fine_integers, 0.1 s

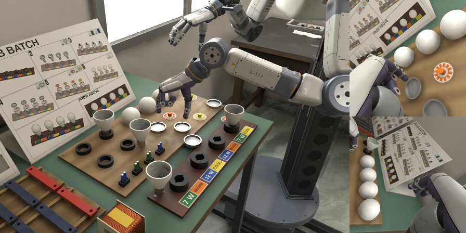R 448 29 988, 30 16 -94, 83 44 34, 96, tips 15 -12 123, 21 106 124, 4 106 125, -13 107 122, -28 104 102. L 499 318 886, 7 15 -99, -95 30 -2, 46, tips 15 -5 124, 15 -88 125, 6 -44 74, -10 -41 66, -21 -39 60. Base. Camera 489 1061 1358, 0 -84 -55, -100 -1 1
44830,2942,98796,15075,25124,4346,9600,1495,-1206,12305,2111,10567,12423,395,10634,12532,-1254,10670,12162,-2814,10437,10222,49850,31770,88618,-17690,24204,1227,4550,1530,-546,12441,1506,-8831,12548,643,-4362,7419,-1015,-4056,6590,-2150,-3911,5979,0,0,0

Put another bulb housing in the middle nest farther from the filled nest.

44918,2950,98752,15080,25134,4344,9600,1492,-1200,12307,2112,10562,12425,393,10631,12533,-1256,10665,12164,-2815,10434,10224,54589,32922,90708,-18353,24209,912,4718,1536,-423,12437,1511,-8946,12543,644,-4364,7430,-1019,-4032,6605,-2100,-3906,5970,6,-9,0
